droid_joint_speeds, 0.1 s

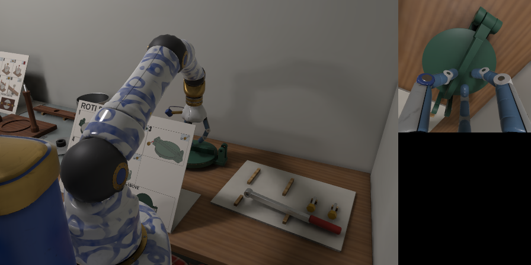R joints 13 61 10 60 -9 57 13, 674 -79 78, 5 1 -100, 96 -28 4, 31, tips 0 -23 147, 20 12 146, -20 12 146. Torso joints 589. Base. Camera -388 -242 640, 89 12 -44, 14 -99 1

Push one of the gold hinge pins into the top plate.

[0.28, -0.64, 0.07, 1.14, 0.27, -1.15, 0.31, 0.78, 0.000, 0.000, 0.000, 0.000, 0.000, 0.000, 0.000, 0.000, 0.000, 0.000, 0.000, 0.000, 0.00]
